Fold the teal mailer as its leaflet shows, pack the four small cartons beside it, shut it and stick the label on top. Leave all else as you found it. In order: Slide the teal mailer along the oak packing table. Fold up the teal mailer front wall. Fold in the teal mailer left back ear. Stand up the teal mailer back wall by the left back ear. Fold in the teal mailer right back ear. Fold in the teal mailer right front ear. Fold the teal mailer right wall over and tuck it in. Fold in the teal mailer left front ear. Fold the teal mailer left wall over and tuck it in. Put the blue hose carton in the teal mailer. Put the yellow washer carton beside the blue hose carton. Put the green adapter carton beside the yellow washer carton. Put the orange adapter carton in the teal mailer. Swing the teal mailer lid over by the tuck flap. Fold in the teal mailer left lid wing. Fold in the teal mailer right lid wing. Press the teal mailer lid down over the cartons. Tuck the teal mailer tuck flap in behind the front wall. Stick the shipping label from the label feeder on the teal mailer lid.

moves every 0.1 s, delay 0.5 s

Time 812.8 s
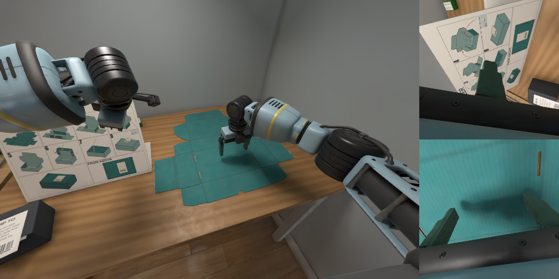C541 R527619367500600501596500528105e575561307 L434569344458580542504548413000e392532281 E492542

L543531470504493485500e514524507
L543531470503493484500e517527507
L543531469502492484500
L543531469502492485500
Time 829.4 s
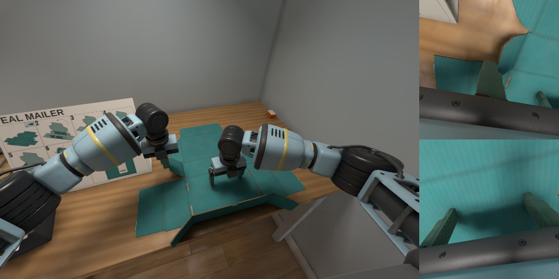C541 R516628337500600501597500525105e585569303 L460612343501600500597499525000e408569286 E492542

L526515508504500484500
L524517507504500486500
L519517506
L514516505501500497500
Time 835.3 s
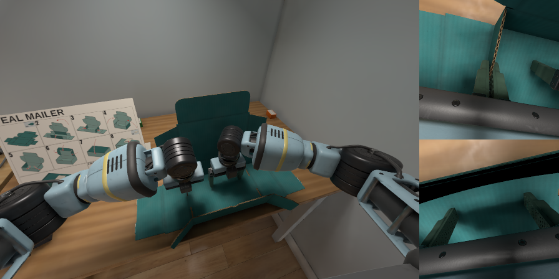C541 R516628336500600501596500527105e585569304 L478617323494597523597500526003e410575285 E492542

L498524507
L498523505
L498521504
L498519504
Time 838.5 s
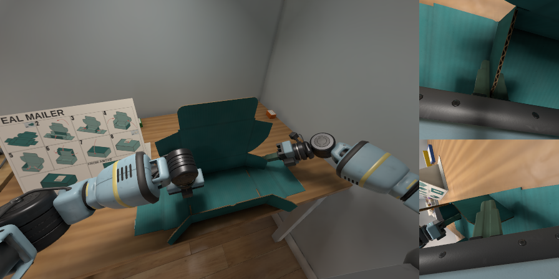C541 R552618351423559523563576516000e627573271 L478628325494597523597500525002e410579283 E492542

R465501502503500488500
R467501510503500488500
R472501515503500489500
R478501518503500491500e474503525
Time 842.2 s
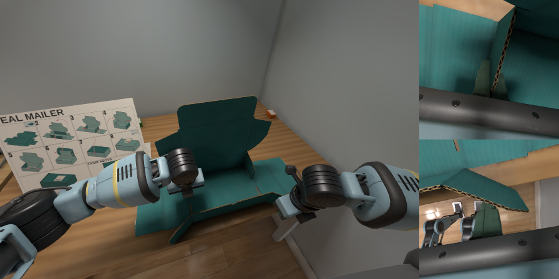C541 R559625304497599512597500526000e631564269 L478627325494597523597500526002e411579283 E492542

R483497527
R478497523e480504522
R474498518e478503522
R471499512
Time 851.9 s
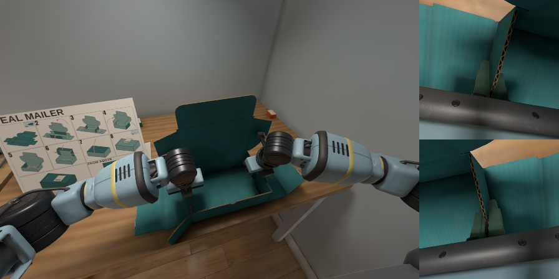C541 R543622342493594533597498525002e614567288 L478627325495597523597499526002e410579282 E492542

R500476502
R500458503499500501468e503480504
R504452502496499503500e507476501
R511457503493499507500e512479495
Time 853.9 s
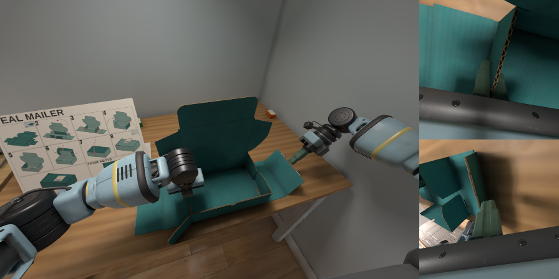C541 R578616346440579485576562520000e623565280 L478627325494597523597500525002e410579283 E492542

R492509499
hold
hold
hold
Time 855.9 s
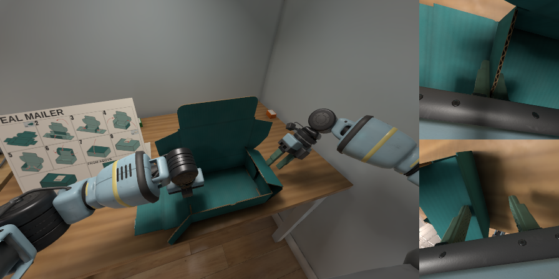C541 R558610341446583487581555521061e623563281 L478627325494597523597500525002e410579283 E492542

R478499495
R480501496500500498500
R484507497502500489500e488495512
R488513498505500481503
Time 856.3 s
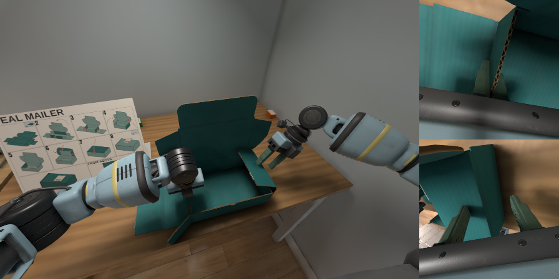C541 R547607338449585487582553521065e620563284 L478627325494597523597500525002e410579283 E492542

R491520499506499478500
R496525501506499478487
R501530502505500480500
R505530503506500484475
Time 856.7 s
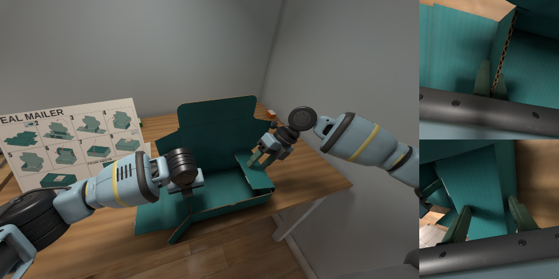C541 R539607336455588489586547522060e616563287 L478627326494597523597500525002e410579283 E492542

R504527506511500490500
R500522509517499496492
R500516512520500501500 L498517500
R499513512519499505490e514505488
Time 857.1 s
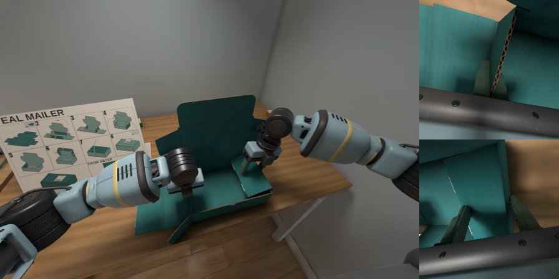C541 R538615336486599498596514524051e608562294 L478627326494597522597500525002e410579283 E492542

R502509510513499505490
R503506507507499502490
R504503507503499501490
R503500506501499500490
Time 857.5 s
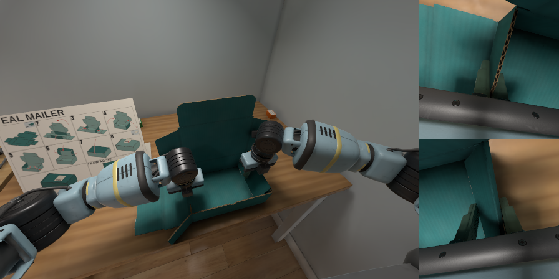C541 R540621339496598521597499524033e609564293 L478627326494597522597500525002e410579283 E492542

R503499505500500500491
R501499504500500500493
R500500503500500500493 L499517500499501500500
R500500503500499500495
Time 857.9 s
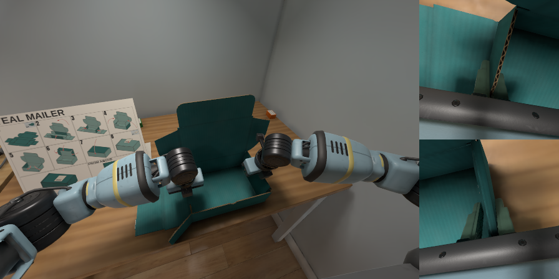C541 R541622341492594533597500525019e614564289 L478628326494597522597500526002e410579283 E492542

R499500502500499500495
R499500502500499500495
R499500502500499500497
R499503502
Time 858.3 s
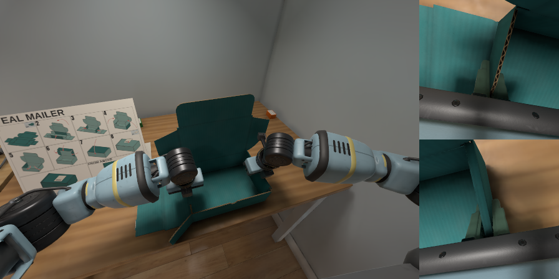C541 R542622342492594533597500524010e614564289 L478628326494597522597500526002e410579283 E492542

R499507502
R499511502
R499515502
R499520502
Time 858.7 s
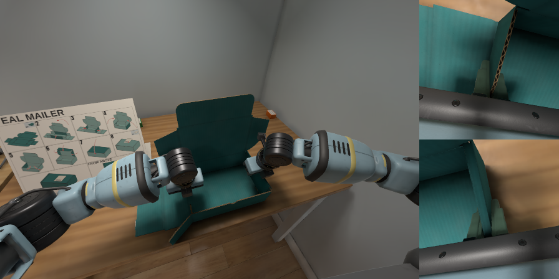C541 R542622342492594534597499524009e614564289 L478628326494597522597500526002e410579283 E492542

R499524502
R499526502499499500508
R499527501
R499526501
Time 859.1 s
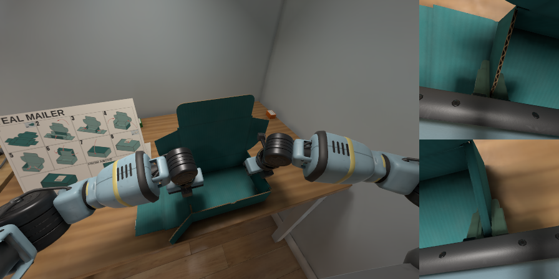C541 R542623342492594534597500524009e614564290 L478628326494597522597500526002e410579283 E492542

hold
hold
hold
hold
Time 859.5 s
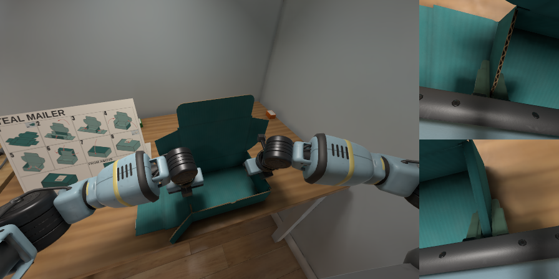C541 R542625343492593535597500524010e614566289 L478628326494597522597500526002e410579283 E492542

R499520502499499499500
R499521502500499497500
R500522502500499496500
R500523502500500496500
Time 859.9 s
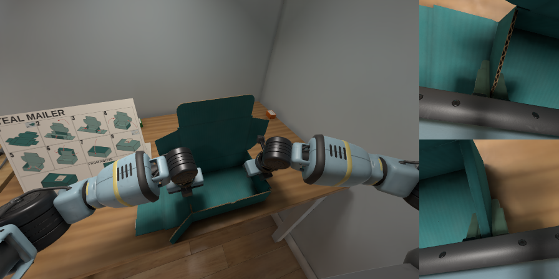C541 R542625343492593535597500524009e614566289 L478628326494597522597500526002e410579283 E492542

R500525502501500495500
R501525502501500494500
hold
R500525503501501495508
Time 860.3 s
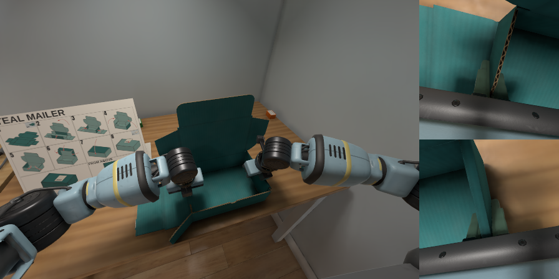C541 R542626343493594534597499525010e613566290 L478628326494597522597500526002e410579283 E492542

hold
hold
hold
hold
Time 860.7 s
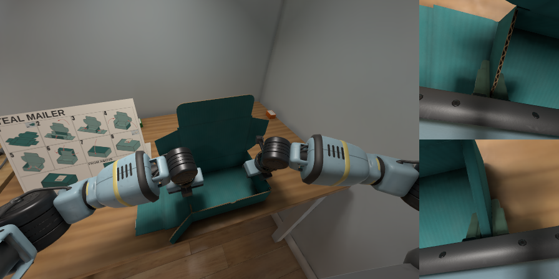C541 R542626343493594534597497526010e613566290 L478628326494597522597500526002e410579283 E492542

R500532503
R500539502
R500503504499500500500 L500502504499500500500
hold
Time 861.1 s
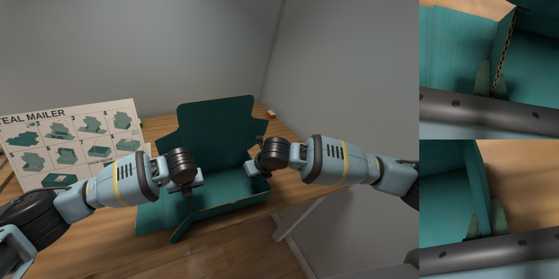C541 R542626343494594534596497526010e613566290 L477628326494597522597500526002e410579283 E492542

hold
L500503499
hold
hold
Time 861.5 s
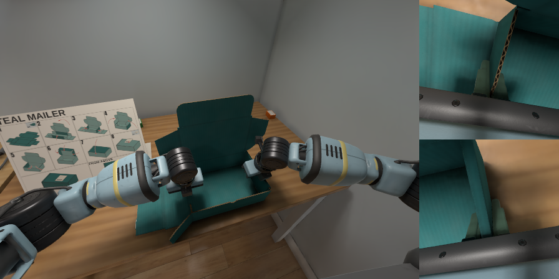C541 R542626343494595532597498526011e613566291 L478628327494597522597500526002e410579284 E492542

R501507500503500499500 L501506499
R501511499504501500500 L502510498500501500500
R501514499504501501500 L502514497500502500500
R501517498 L503518496
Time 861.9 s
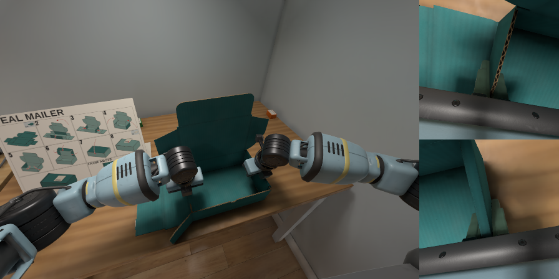C541 R542625342493595531596499526010e613566289 L477627326494597522597500526002e410579282 E492542

R502518498503500500500 L503519496
R502518498503500500500
hold
hold
R502512497503500500490
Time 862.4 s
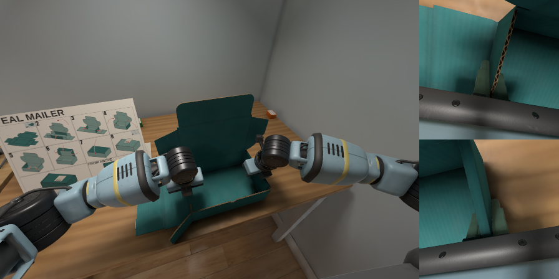C541 R542626343492594533597499525010e613566289 L478628326494597522597500526002e411579283 E492542

R502508497
R501503498
R501498499
R500496500
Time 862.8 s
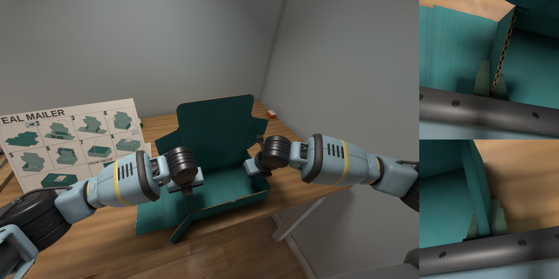C541 R542626343492594533597499525009e613567289 L478628327494597522596500526002e411579283 E492542

R499494501
R499494502
R499495502
R499495502502498502500
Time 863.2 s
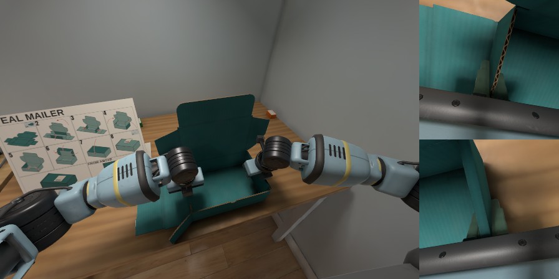C541 R542626342493594533597499524009e614566288 L478627326494597522597500526002e411579282 E492542

R499495502
hold
hold
hold
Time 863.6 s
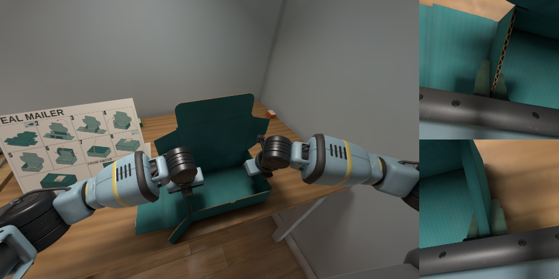C541 R543624342495594534597497523009e613566289 L478627326496597523597498526002e410579282 E492542

R500503502502498503508e504498497
R500508502
R500512501
R500514501
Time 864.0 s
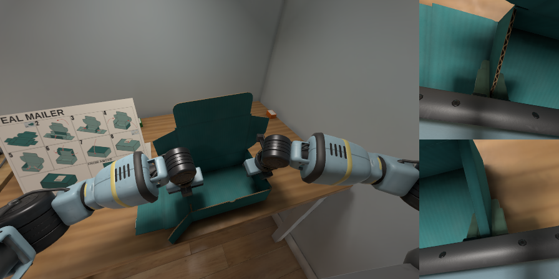C541 R543623342496594534597496523009e613566289 L478627326497597523596497526002e410579282 E492542

R500514501
R500518501
R500520501
R500522500
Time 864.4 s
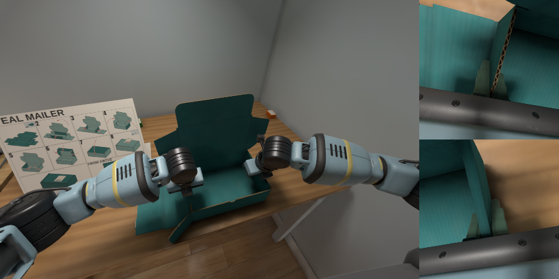C541 R542625342493594535597499524009e614565289 L478628326494597523597500526002e410579282 E492542

R500522500500499499500
hold
hold
R500523500500499498500
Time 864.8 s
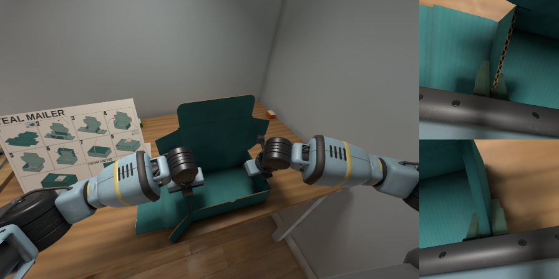C541 R542625343492593536597499524010e614567289 L478628327494597522597500526002e411579283 E492542

R501524500500499497500
R501525501501499496500
R501526501501499495500
R502527501501499494508
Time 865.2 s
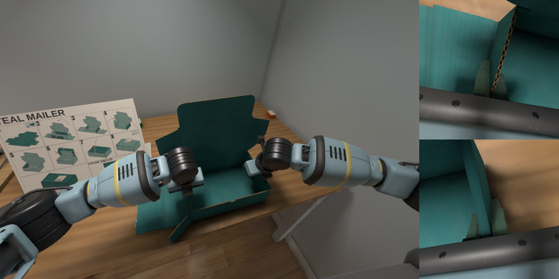C541 R542626343492593536597499524009e614567289 L478628327494597523597500526002e411579283 E492542

R502527501501500493500
hold
hold
R502527501501501495508
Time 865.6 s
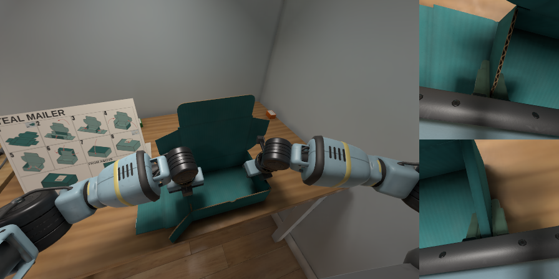C541 R542626343493593536597498525010e614567289 L478628327494597523597500526002e411579283 E492542

hold
hold
R501535501
R501541501
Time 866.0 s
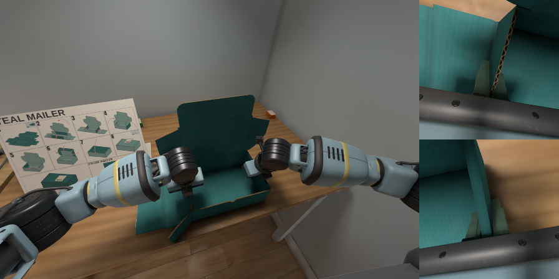C541 R543626343494593536596496526011e613567290 L478628327494597523597500526002e411579283 E492542

R500502503499500500500 L500502503499500500500
R500502504500500500500
hold
hold
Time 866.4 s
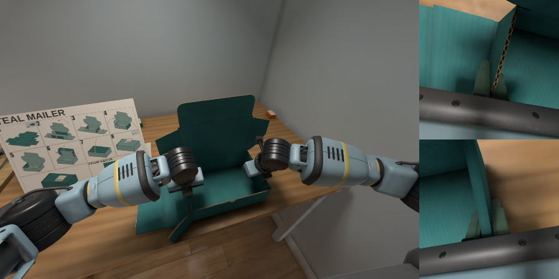C541 R543626343494593536596495526011e613567290 L478628327494597522597500526002e411579283 E492542

hold
R501508497500501499500 L501506499
R501512496 L501510497
R501516495499501500500 L501514496
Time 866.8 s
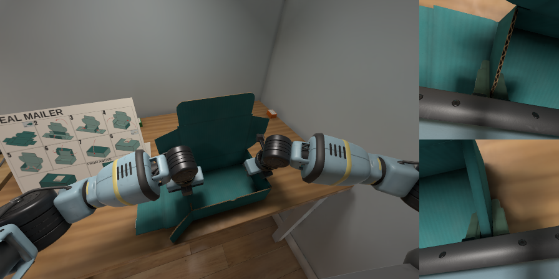C541 R542625343493593535596497527010e613566288 L478627326494597522597500526002e411579282 E492542

R501519494498501500508 L501517495
R501519494 L501518494
L501518494499502500500
hold
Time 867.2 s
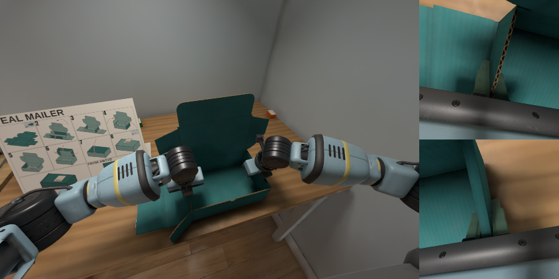C541 R542625344493593535597498526010e613567288 L478628327494597522597500526002e411579282 E492542

hold
hold
hold
R501517495501500500504 L499510500499500500518
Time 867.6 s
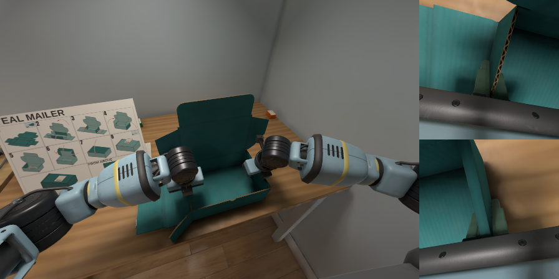C541 R542626343492594533597499525010e613567289 L478628327494597522597500526002e411579283 E492542

L497502504499499500500
L496497505
L500494504
L503494491
L506496478
L505497472e494502496
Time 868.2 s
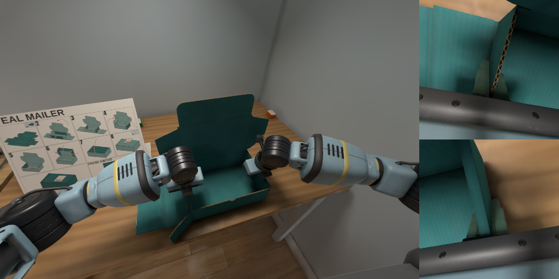C541 R542626343492594533597499525009e613567289 L477627327494597521597501526019e411579283 E492542

L501498470499500500494
L490499465497500499500
L479501459494500498495
L472501455492500498500
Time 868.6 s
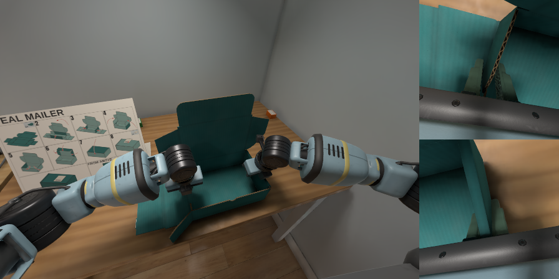C541 R542626343492594533597499525009e613567289 L478625323494597522597500526020e410579282 E492542

L471502451490500498497e465503476
L474502451490500498500e468502476
L482501453491499498500e475502480
L503501457e494499496
